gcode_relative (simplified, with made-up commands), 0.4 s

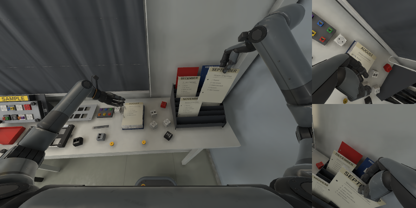R 587 -340 433, -14 5 -99, 99 4 -13, 0, tips 17 38 123, 24 54 125, 6 54 124, -13 53 121. L 584 219 214, -6 -98 -19, -35 -16 92, 19, tips 16 -29 124, 25 -65 125, 6 -64 125, -14 -65 121. Base. Head 0 50. Camera 127 -1 722, 64 0 -77, 0 -100 0

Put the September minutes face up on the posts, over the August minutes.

T1 G91 G1 X3.6 Y93.2 Z-6.5 A4.1 B5.4 C-0.3 S0.5
T2 G91 G1 X-8.0 Y-53.4 Z40.9 A-0.3 B-19.0 C-4.8 S19.2
